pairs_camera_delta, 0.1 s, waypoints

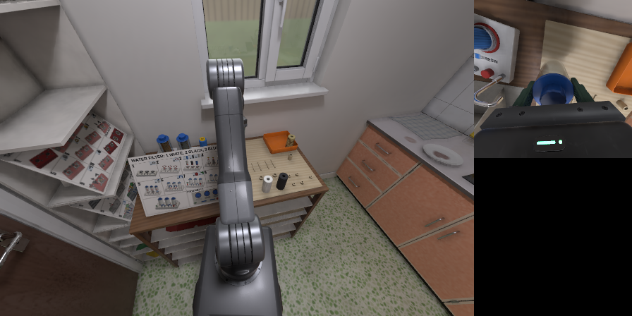R -2 -123 978, 0 69 72, 88 -34 33, 71. Base. Camera 777, 0 -69 -72

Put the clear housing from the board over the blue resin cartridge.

position x=-55 y=-29 z=-28 rotation rx=+0.0 ry=-0.3 rz=-0.6 grip=-10 | base forward=+0 left=+0 turn_left=+0.0
